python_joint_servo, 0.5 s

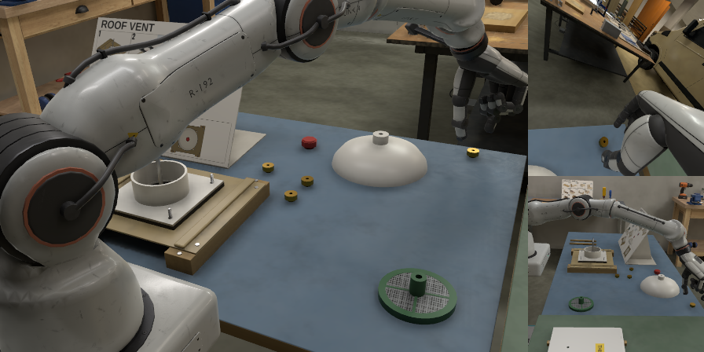R joints 19 68 36 -28 50 11, 889 -300 68, -2 1 -100, 82 -58 -2, 35, tips 21 28 177, 22 106 178, 8 62 105, -14 57 94, -30 55 85. Torso joints 522. Base. Camera -228 -405 526, 77 43 -47, 46 -89 -4
arm.servo_j([0.327, 1.180, 0.623, -0.484, 0.873, 0.192])
arm.gripper.move(0.035)
arm.move_thumb(0.021, 0.028, 0.177)
arm.move_index(0.022, 0.106, 0.178)
arm.move_middle(0.008, 0.062, 0.105)
arm.move_ring(-0.014, 0.057, 0.094)
arm.move_little(-0.030, 0.055, 0.085)
torso.move(0.522)
base.move(0.000, 0.000, 0.000)

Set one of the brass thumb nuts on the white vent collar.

arm.servo_j([0.329, 1.193, 0.630, -0.479, 0.831, 0.211])
arm.move_index(0.021, 0.105, 0.178)
arm.move_middle(0.008, 0.062, 0.106)
arm.move_little(-0.029, 0.056, 0.085)
